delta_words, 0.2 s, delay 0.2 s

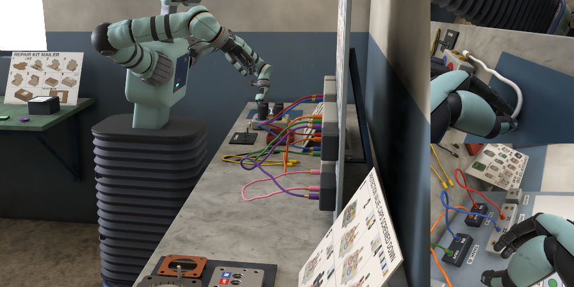R 90 274 1697, 53 79 -31, 51 0 86, 27, tips 12 19 104, 18 59 105, 3 59 105. L 220 641 2756, 24 97 3, 41 -13 90, 0, tips 12 -31 105, 17 -44 106, 3 -40 106. Base. Camera 659, 0 28 96, 100 2 0

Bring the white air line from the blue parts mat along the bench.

R right 0 open 1t500500500i500500500m500500500 L up 45 near 7 tipnear 1 cw 1t506459475i498526485m502515491
